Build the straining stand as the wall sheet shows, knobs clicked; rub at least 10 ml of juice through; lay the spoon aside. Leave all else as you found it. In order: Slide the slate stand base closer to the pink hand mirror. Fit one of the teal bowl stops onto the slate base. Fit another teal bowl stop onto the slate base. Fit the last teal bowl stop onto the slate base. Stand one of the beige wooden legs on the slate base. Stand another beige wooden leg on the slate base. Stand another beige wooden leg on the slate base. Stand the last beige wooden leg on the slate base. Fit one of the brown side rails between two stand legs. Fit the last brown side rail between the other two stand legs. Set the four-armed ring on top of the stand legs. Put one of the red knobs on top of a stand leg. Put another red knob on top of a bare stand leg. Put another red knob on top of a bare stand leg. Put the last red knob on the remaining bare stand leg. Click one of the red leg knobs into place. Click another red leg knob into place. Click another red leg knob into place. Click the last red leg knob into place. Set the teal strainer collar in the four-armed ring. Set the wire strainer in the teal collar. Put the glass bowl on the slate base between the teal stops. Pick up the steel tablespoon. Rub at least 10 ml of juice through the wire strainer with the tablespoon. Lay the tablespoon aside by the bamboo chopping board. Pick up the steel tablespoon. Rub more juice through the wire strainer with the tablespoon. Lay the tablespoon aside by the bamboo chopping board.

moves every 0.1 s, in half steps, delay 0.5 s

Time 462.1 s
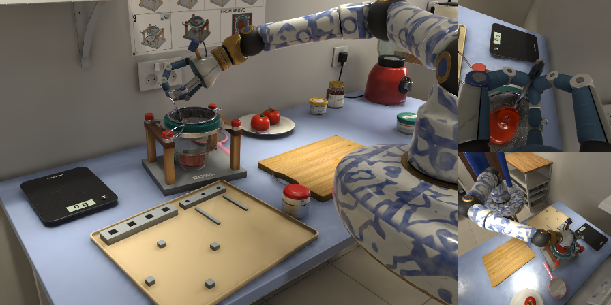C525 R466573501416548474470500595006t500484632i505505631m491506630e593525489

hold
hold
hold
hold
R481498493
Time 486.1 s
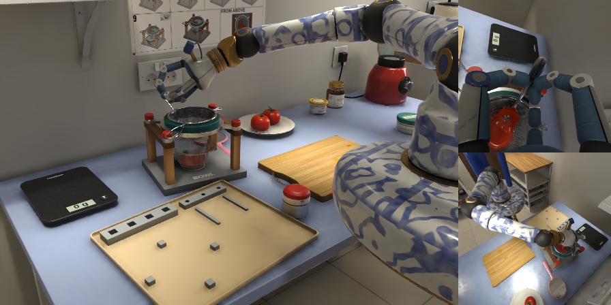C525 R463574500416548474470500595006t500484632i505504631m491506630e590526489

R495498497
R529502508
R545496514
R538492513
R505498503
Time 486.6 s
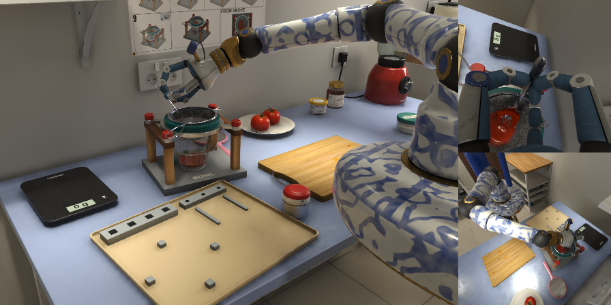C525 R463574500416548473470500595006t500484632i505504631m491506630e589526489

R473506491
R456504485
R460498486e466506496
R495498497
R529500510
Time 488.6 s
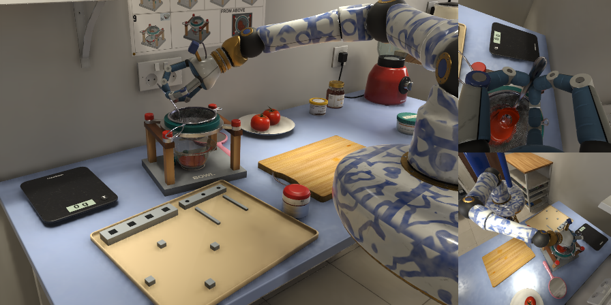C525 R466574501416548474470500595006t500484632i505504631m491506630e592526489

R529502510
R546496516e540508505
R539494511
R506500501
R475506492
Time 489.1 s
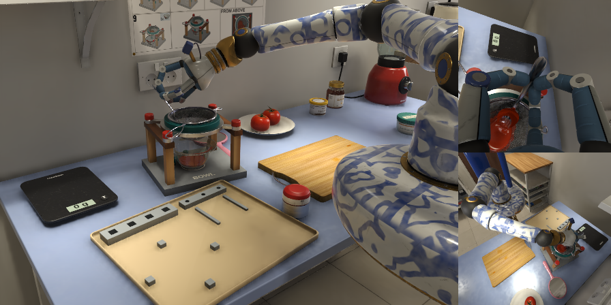C525 R460574499416548473470500595006t500484632i505504631m491505630e587526489

R475506492
R490502497
hold
hold
hold
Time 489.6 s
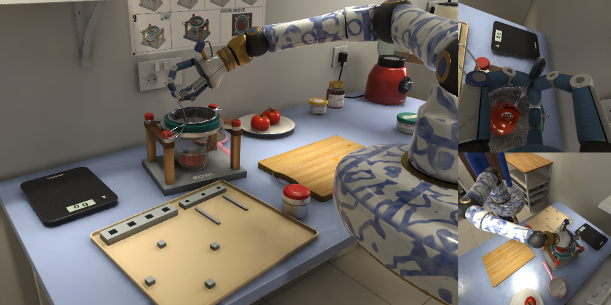C525 R468574501416548474470500595006t500484632i505504631m491506630e594526489

hold
hold
hold
hold
R480496495
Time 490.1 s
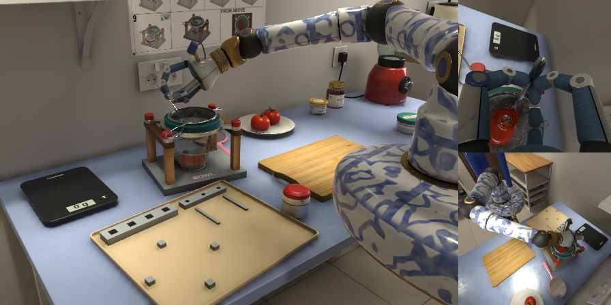C525 R464575500416548473470500595006t500484632i505504631m491505630e591527489

R469494491
R493500496
R529502508
R546496515
R539494511
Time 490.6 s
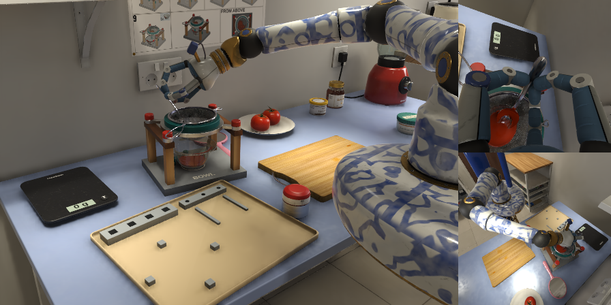C525 R464575500416548474470500595006t500484632i505504631m491505630e591527489

R506500501
R471506492
R454504485
R460496486
R495498497
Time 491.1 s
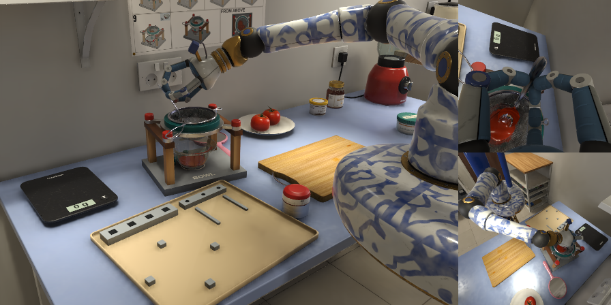C525 R466574501416548474470500595006t500484632i505504631m491506630e593526489

R529502510
R546498515
R541492512
R506498501
R471506492
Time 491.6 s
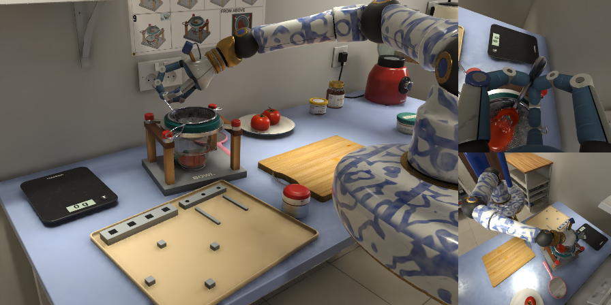C525 R460574499416548473470500595006t500484632i505504631m491505630e587526489

R454504485
R460496486
R495498497e496504500
R529502510e529512504
R546498515e541504503
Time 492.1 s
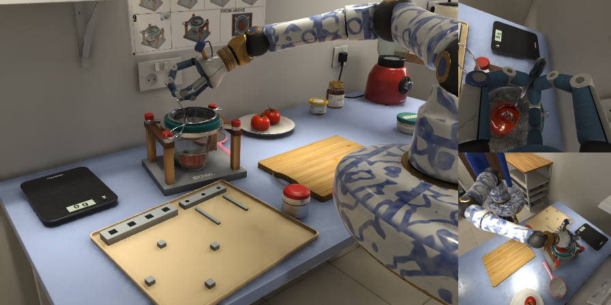C525 R468574501416548474470500595006t500484632i505504631m491506630e594526489

R541494512
R506498501
R471504492
R455504486
R460498486
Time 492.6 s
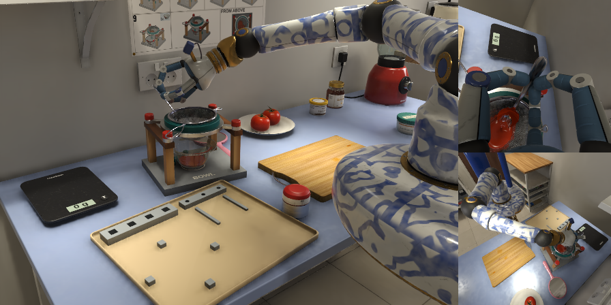C525 R463574500416548474470500595006t500484632i505504631m491506630e590527489

R495498497
R529502510
R546496515
R539492511
R506500501
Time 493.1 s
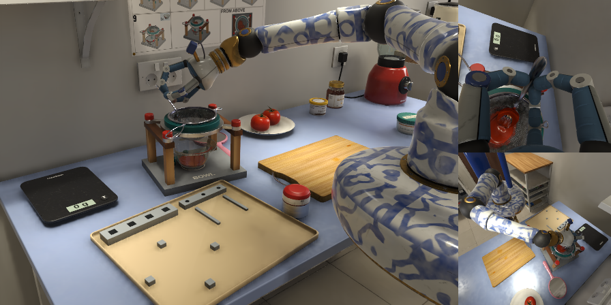C525 R462575500416548473470500595006t500484632i505504631m491506630e589527489

R471506492
R455504486
R462498487
R495498497
R527502509
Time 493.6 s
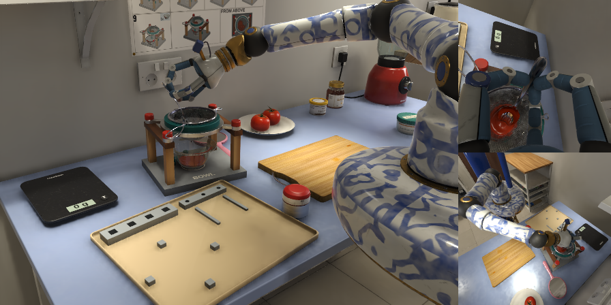C525 R468574502416548474470500595006t500484632i505504631m491506630e594526489

R545498514
R541492512
R505498503e508508502
R471506492
R455506486
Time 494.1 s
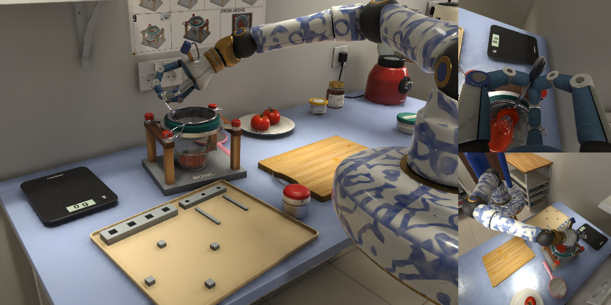C525 R461574499416548473470500595006t500484632i505504631m491505630e588526489

R462498487
R495496497
R529502510
R545498514
R539494511
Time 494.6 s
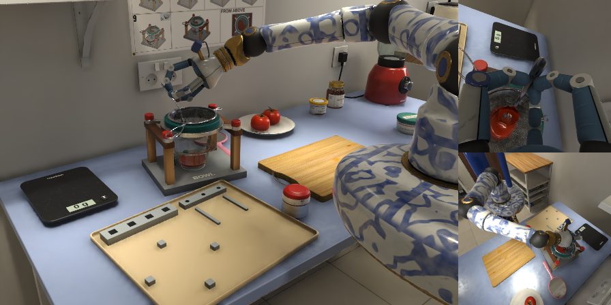C525 R465574501416548473470500595006t500484632i505504631m491506630e592527489

R506498501
R473506491
R455504486
R460496486
R495498497
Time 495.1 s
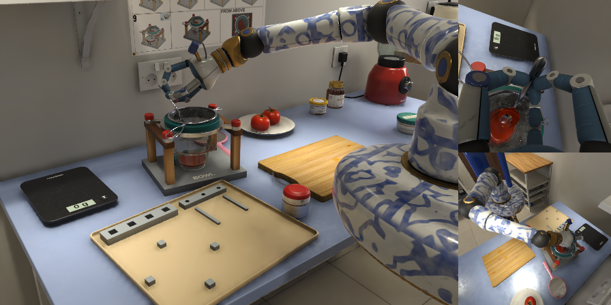C525 R466574501416548474470500595006t500484632i505504631m491506630e593526489

R529502510
R544498515
R539494511
R506498501
R473504491
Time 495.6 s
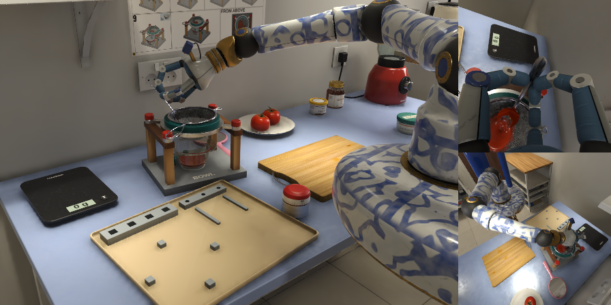C525 R460574499416548473470500595006t500484632i505504631m491505630e588526489

R455504486
R460498486
R495498497
R525502508
R525502508e523510503
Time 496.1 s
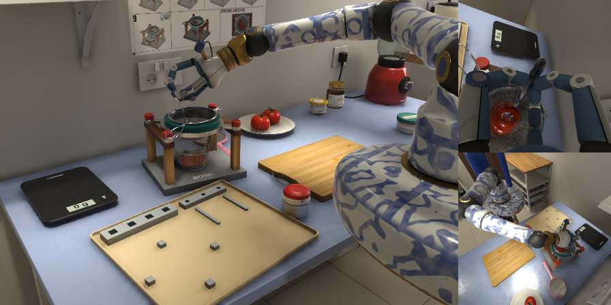C525 R468574501416548474470500595006t500484632i505504631m491506630e594526489

hold
hold
R502500501
hold
hold
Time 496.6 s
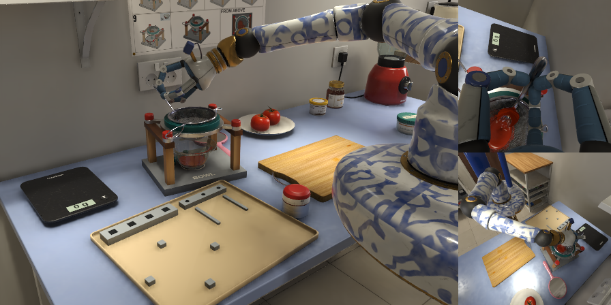C525 R463575500416548474470500595006t500484632i505504631m491505630e590526489

hold
R519496507
R533492510
R508498502
R471506490
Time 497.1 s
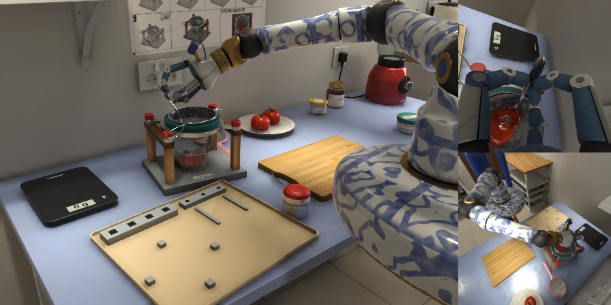C525 R464575500416548474470500595006t500484632i505504631m491506630e591527489

R454504485
R462496487
R495498497
R529502510
R545498514
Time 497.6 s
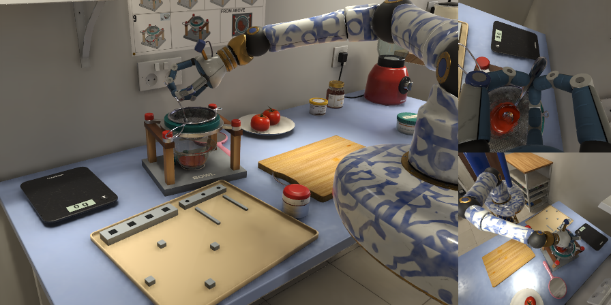C525 R468574502416548474470500595006t500484632i505504631m491506630e594526489

R539494511
R505498503
R472506493
R455504486
R460496486
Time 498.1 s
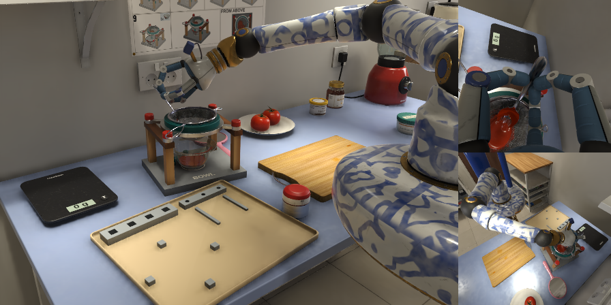C525 R463575500416548474470500595006t500484632i505504631m491505630e590526489

R493498496
R529502508
R546498515
R539492511
R506498501e508510502
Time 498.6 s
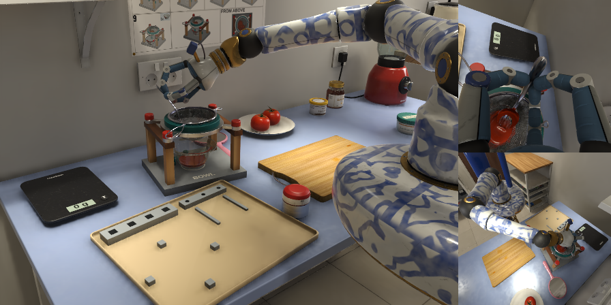C525 R462575500416548473470500595006t500484632i505504631m491505630e589526489

R472506493e476514499
R455506486
R460496486
R495496497
R529502510
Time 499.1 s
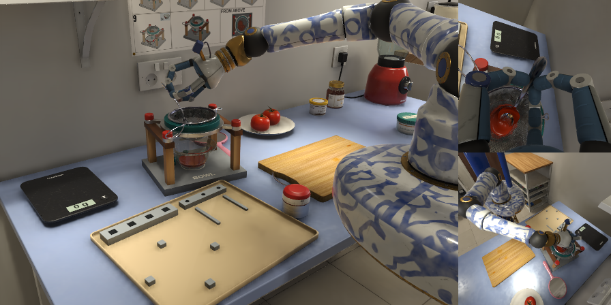C525 R468574502416548474470500595006t500484632i505504631m491506630e594525489

R544498515
R539494511
R506498501
R473506491
R455504486
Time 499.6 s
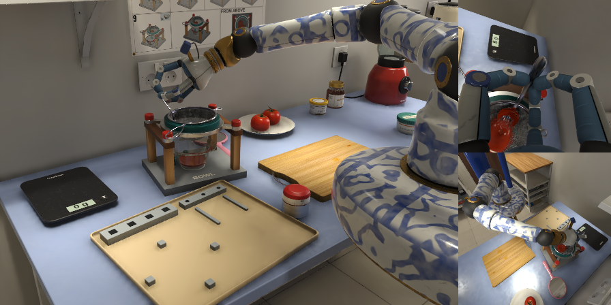C525 R461574499416548473470500595006t500484632i505504631m491505630e588527489

R459496488
R495498497
R529502508
R545498514
R538494513
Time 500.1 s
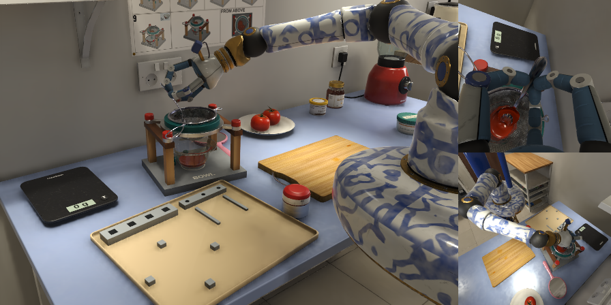C525 R465575501416548473470500595006t500484632i505504631m491506630e592526489

R505498503
R473506491
R456504485
R460496486
R494498499
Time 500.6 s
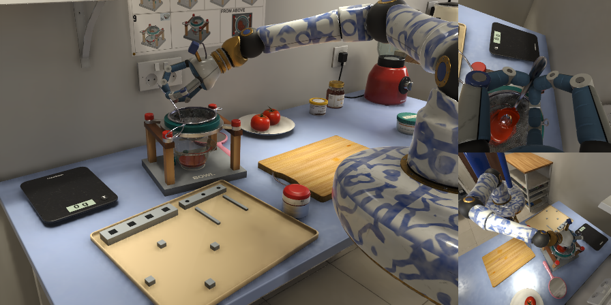C525 R466574501416548474470500595006t500484632i505504631m491506630e592526489

R529502510
R546498515e542508506
R539494511
R506500501
R471506490
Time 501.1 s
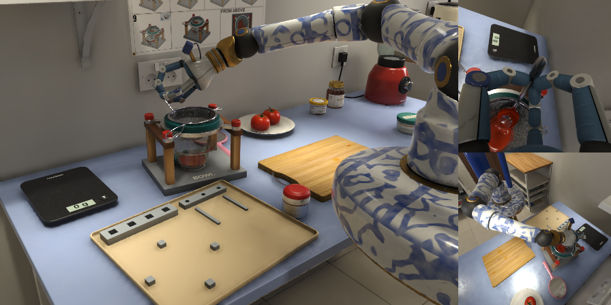C525 R460574499416548473470500595006t500484632i505504631m491505630e587526489

R455502486
R461496489
R495498497
R529502508
R545498514
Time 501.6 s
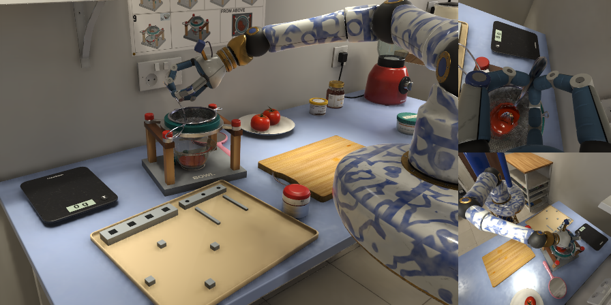C525 R468574501416548474470500595006t500484632i505504631m491506630e594527489

R538494513
R505500503
R471506490
R454504484
R462496487
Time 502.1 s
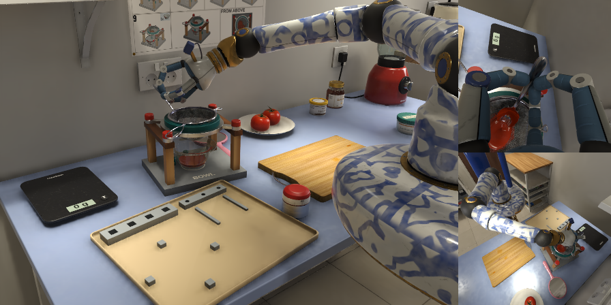C525 R463575500416548474470500595006t500484632i505504631m491506630e590526489

R495498497
R529502510
R546498516
R539492511
R506498501
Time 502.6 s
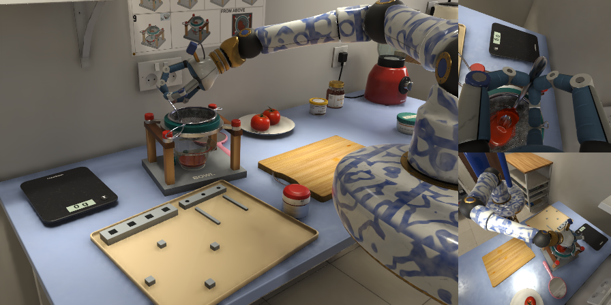C525 R462575500416548473470500595006t500484632i505504631m491505630e589526489

R475506492
R475506492
R490502497
hold
hold
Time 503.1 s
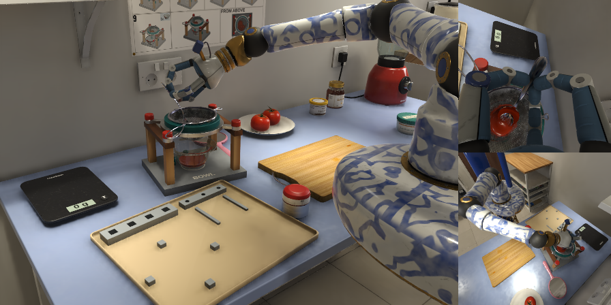C525 R468574502416548474470500595006t500484632i505504631m491506630e594525489

hold
hold
R520494505
R533492510
R508498502e506506501
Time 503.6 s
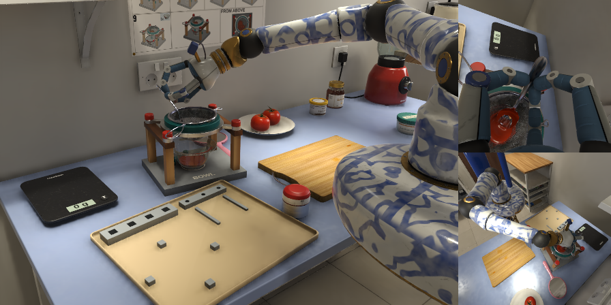C525 R464575501416548473470500595006t500484632i505504631m491505630e591526489

R471506490e475516501
R454504485e461506498
R461498489
R495498497
R529502508
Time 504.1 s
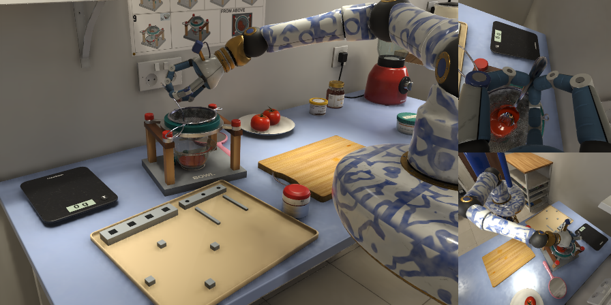C525 R468574502416548474470500595006t500484632i505504631m491506630e594525489

R546498515
R538494513
R505498503
R473506491
R456504485
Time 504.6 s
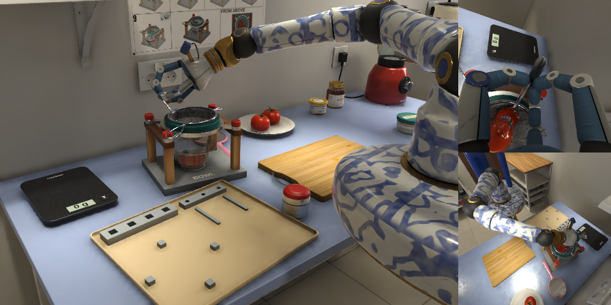C525 R461575499416548473470500595006t500484632i505504631m491505630e588527489

R460498486
R493498496
R529502510
R546496516
R539492511
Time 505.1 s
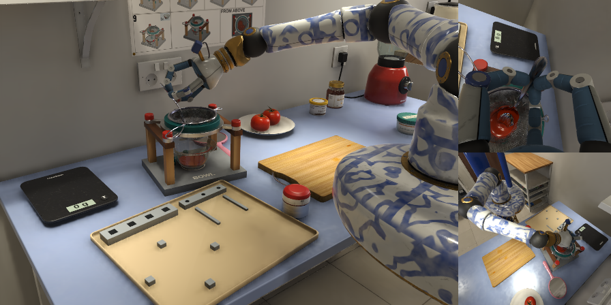C525 R465575501416548473470500595006t500484632i505504631m491506630e592526489

R506500501
R471506490
R455504486
R462496487
R495498497e496504500
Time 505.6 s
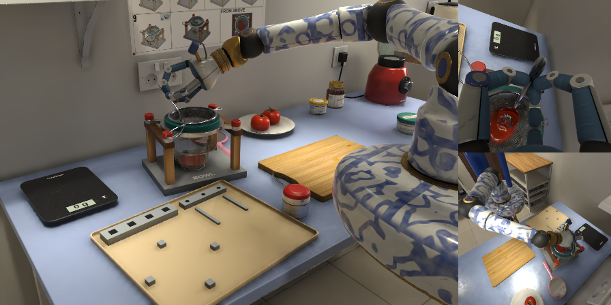C525 R466574501416548474470500595006t500484632i505504631m491505630e592526489

R529502510e529512504
R544498515e541504503
R539494511
R506498501
R472506493
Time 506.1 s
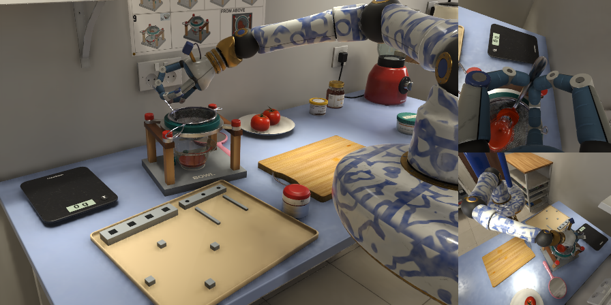C525 R461574499416548473470500595006t500484632i505504631m491505630e587526489

R455504486
R460498486
R495498497
R529502510
R545498514
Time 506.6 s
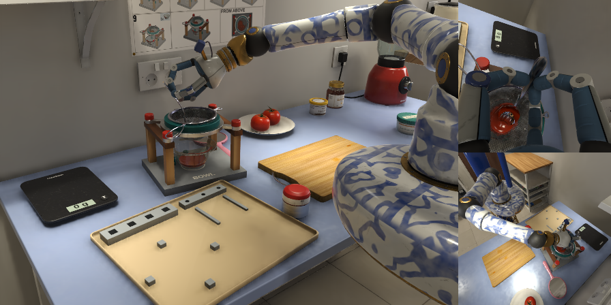C525 R468574501416548474470500595006t500484632i505504631m491506630e594526489

R539494511
R506498501
R472506493
R455504486
R460496486
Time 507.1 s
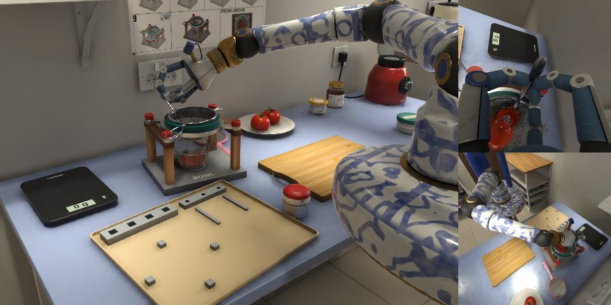C525 R463575500416548474470500595006t500484632i505504631m491505630e590526489

R493498496
R529502510
R546498515
R539492511
R506498501
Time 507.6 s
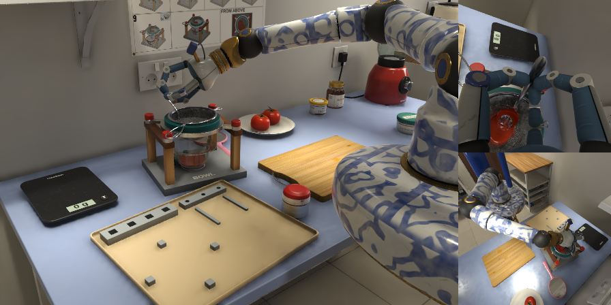C525 R463575500416548473470500595006t500484632i505504631m491505630e589526489

R472506493e478514500
R455504486e462512499
R460498486
R495498497
R529502510
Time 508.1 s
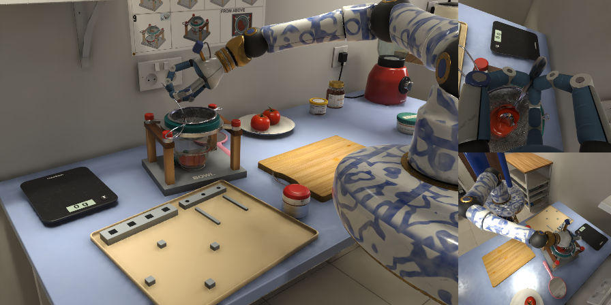C525 R468574502416548474470500595006t500484632i505504631m491506630e594525489

R546498516
R539494511
R506498501
R471506490
R455504486
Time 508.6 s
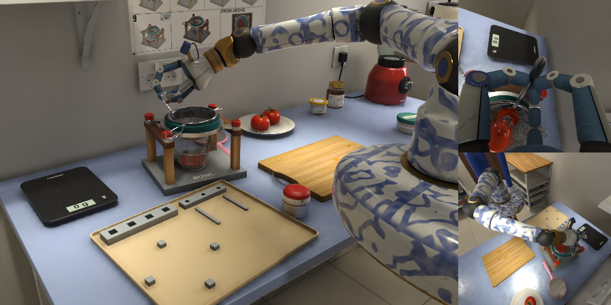C525 R461575499416548473470500595006t500484632i505504631m491505630e588527489

R462498487
R495498497
R529502510
R545496514
R539492511
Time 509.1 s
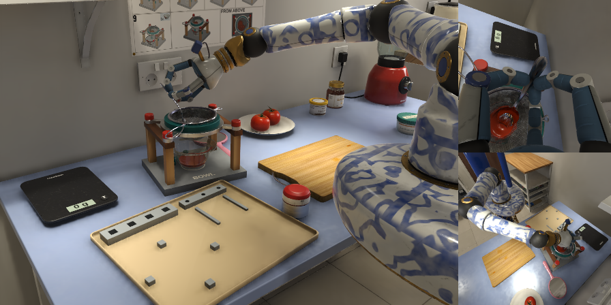C525 R465575501416548473470500595006t500484632i505504631m491506630e592527489

R505500503
R475508492
R475506492
R490500497
R500498500
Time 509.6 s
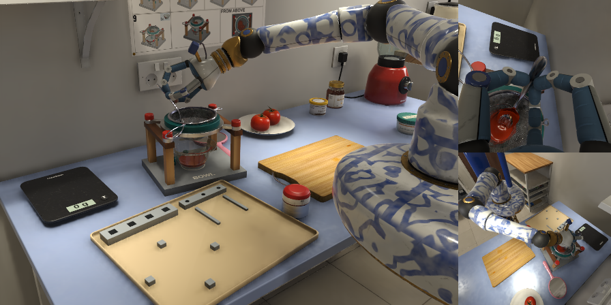C525 R466574501416548474470500595006t500484632i505504631m491506630e593526489

hold
hold
hold
hold
hold
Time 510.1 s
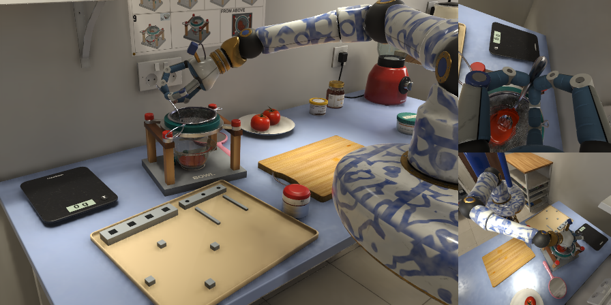C525 R464575501416548473470500595006t500484632i505504631m491505630e591526489

hold
R520496505
R533492510
R508498502
R471506490
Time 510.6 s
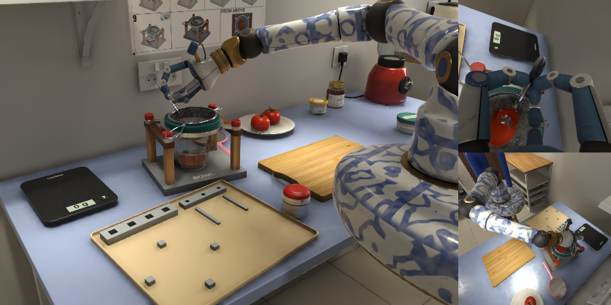C525 R464575501416548474470500595006t500484632i505504631m491505630e591526489

R454504485
R462496487
R495498497e496506500
R529502510e528508503
R546498516e543506504
